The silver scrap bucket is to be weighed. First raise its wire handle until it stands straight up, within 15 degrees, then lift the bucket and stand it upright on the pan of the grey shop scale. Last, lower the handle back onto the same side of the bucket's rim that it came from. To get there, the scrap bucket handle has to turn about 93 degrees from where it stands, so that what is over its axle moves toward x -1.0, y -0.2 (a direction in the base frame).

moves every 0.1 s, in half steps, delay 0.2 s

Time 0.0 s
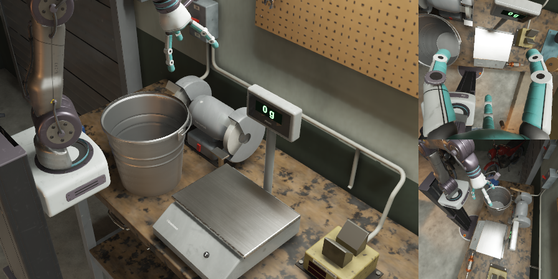C537 R485649539530594514538502408119t500431623i559534623m441534623e418604507

R501500498
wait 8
R502500499
R504506505500498500500
R504512513498494501500t500501500i499500500m501500500
R503524526499488502500t500505502i494496503m506496503
R505534540497484503500t500504500i497498500m503498500
R505546555497478503500t500508502i490494503m510494503
R503556568495472504500t500501499i499500499m501500499
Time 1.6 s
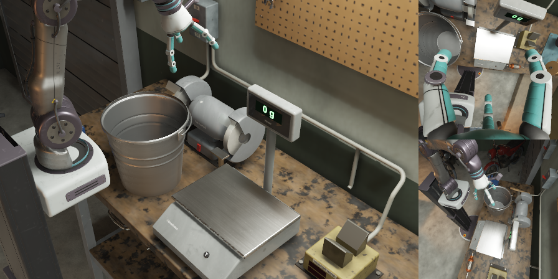C537 R485653543528595515543501410118t500434624i557533624m443533624e419604508

R500568579495468504500t500501500i499499500m501499500
R496574588495466504500t500509502i489493502m511493502
R491576592495466504500t500503499i500500498m500500498
R487576591495466504500t500502499i501501498m499501498
R482576588495466504500t500499498i503502497m497502497
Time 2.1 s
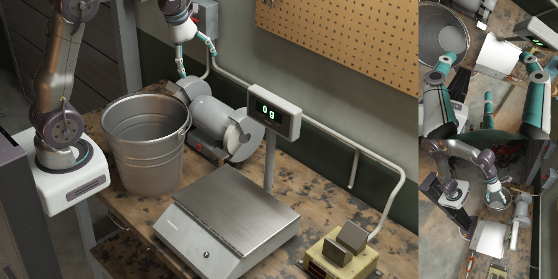C537 R485669561521596516564498424100t500442625i548528626m452528626e428607516

R477576588495466504500t500502500i498499500m502499500
R473576587495468504500t500513501i483490501m517490501
R469578586495468504500t500505500i497498500m503498500
R466578583494468502500t500502499i499499499m501499499
R463578579494466502500i501501499m499501499
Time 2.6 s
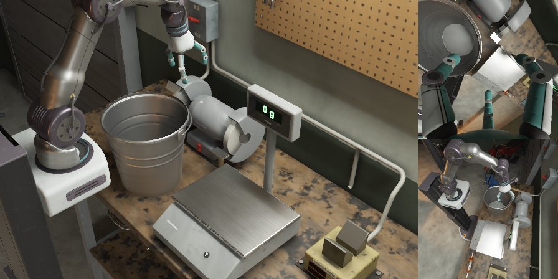C537 R480688583514598515583497445087t500448625i543525625m457525625e436615532

R459578576492466502500t500500499
R458578572492468502500t500503499i497498499m503498499
R460574564494470502500t500506500i497498500m503498500
R464566554494474502500t500508500i492495500m508495500
R468554542494478502500t500503500i497498500m503498500
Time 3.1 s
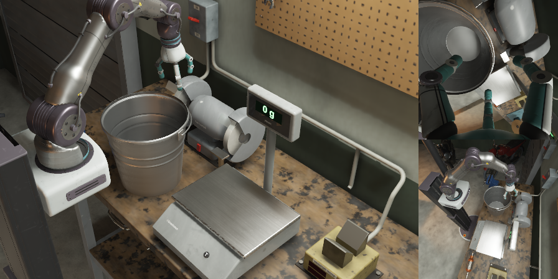C537 R471708603507599511596496471084t500450623i542524623m458524623e439628549

R475542530496482501500t500502500
R485528519498488501500t500501500
R490516509498492501500t500503500i493496499m507496499
R495506504t500508500i486492498m514492498
Rt500501500i501501500m499501500
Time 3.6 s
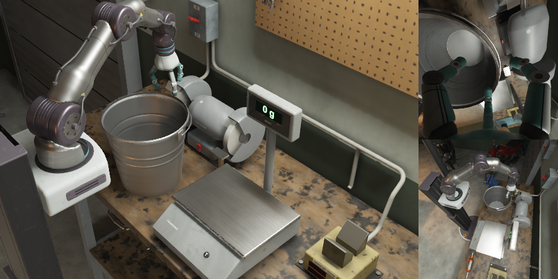C537 R464720612504600508599497487075t500455623i538522623m462522623e439640559

Rt500498500
R501498496
hold
hold
hold
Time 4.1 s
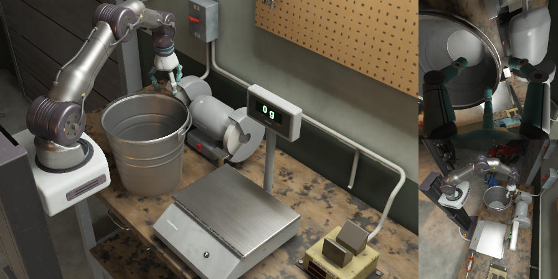C537 R464720612504600507599497488073t500456623i537521623m463521623e438642560

R500496494
hold
R500498494
hold
R501498496
hold
R501502498
R499512498
R500528500
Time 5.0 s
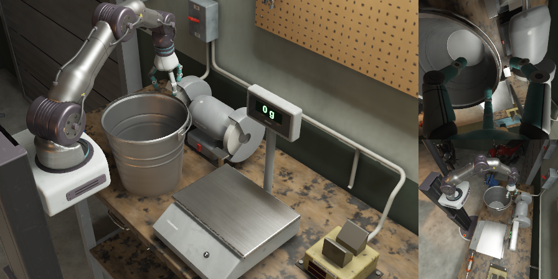C537 R464720612504600507599497488074t500456623i538522623m462522623e438641560

R501544502
R503552503
R502556499
R501554498
R499554496
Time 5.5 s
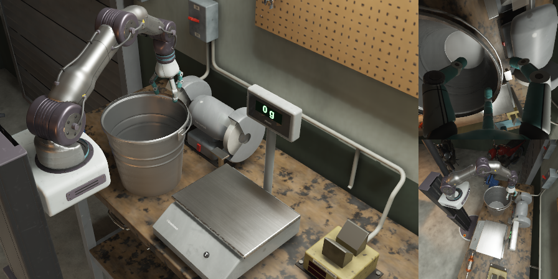C537 R464728613504600507599497488074t500456623i538522623m462522623e439646562

R499550496t500501500i499500500m501500500
R499546496
R499536496t500503500i496498500m504498500
R498528494t500512499i485491498m515491498
R498518494t500505495i496497495m504497495
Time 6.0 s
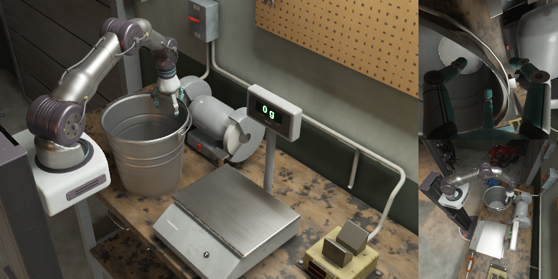C537 R464742613504600507599497488074t500457623i538522623m462522623e441654565

R498512492
R498506492t500499495i503501495m497502495
R498502492t500502496i499500495m500500495
Rt500503497i497498495m503498495
R499498496t500503497
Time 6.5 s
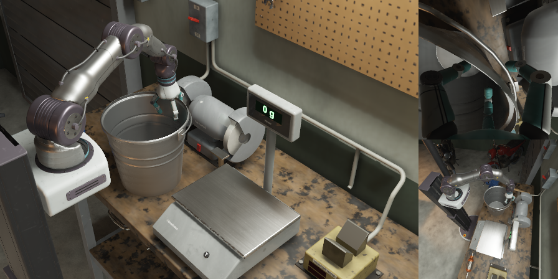C537 R464747612504600507599497488059t500463618i531518618m469518618e441657566

hold
Rt500501498i499499498m501499498
R499498496t500502498i500500499m500500499
Rt500503501i494496497m506496497
Rt500500501i500500499m500500499
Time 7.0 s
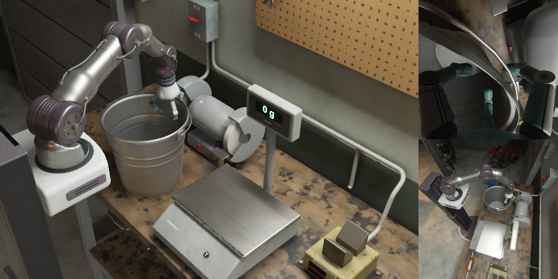C537 R464747612504600507599497488051t500467614i528516613m472516613e441657566

Rt500501500i498499499m502499499
Rt500500498i502501501m498501501
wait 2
R501492496i501501500
R501486496
R499474496
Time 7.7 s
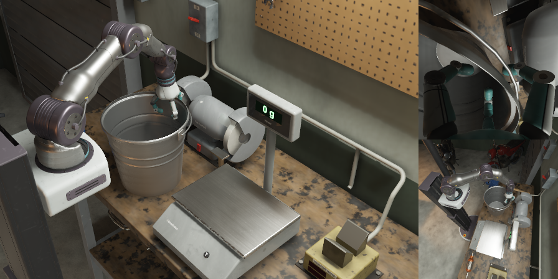C537 R464747612504600507599497488048t500469612i526515612m473515612e441657566

R499464496
R499456498
R499454496
R496454493
R495456489
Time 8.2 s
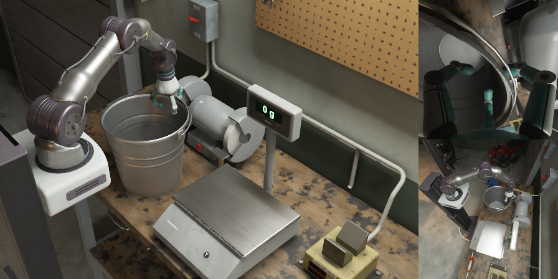C537 R464740612504600507599497488049t500469612i527516612m473515612e440652564

R492458486502500499500t500503499i495497499m503498499
R489458484504500499500t500506498i491495497m507496497
R487458483507500496500t500511496i485491493m514492493
R486460481511500495500t500512495i485491491m515492491
R486464481517498493500t500514494i484491490m515491491
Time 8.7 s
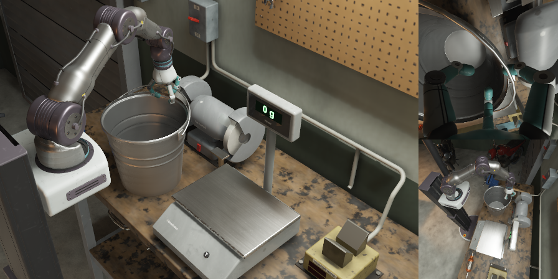C537 R462730610505600509599497488043t500471611i525514612m476514611e438643561

R488466481518498491500t500508498i492495497m508495497
R488466479522498490500t500507498i492495497m507496498
R486466479522500490500t500502500i498499501m502499501
R485468477524500489500
R485470477524498489500t500505500i496498500m504498501
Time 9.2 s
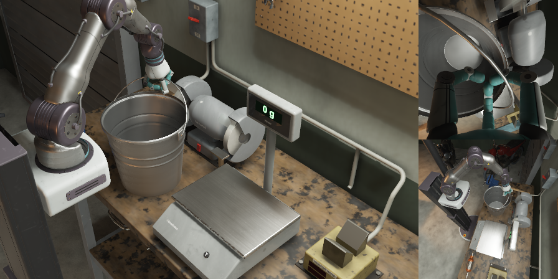C537 R459721607511597523599491488006t500487606i507504603m493504603e434629553

R486472475524498489500t500508498i491495496m508496497
R484474473524498489500t500508498i491495496m508495497
R483476470522498490500t500508498i489494493m510494494
R480476466522498490500t500505499i492495496m507496497
R476476459520498490500t500501505i500500505m500500505
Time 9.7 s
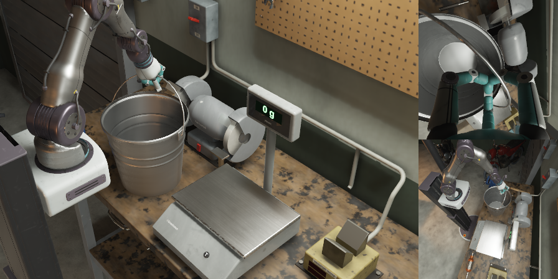C537 R455713602520588542598484487000t500493606i506503606m495503605e428619544

R471478456517496493500t500501504i499500504
R474484460513498494500t500502502i498499502m501499503
R481490470508498498500i498499500
R491494482t500503498i496498497m503498498
Rt500504498m504498497
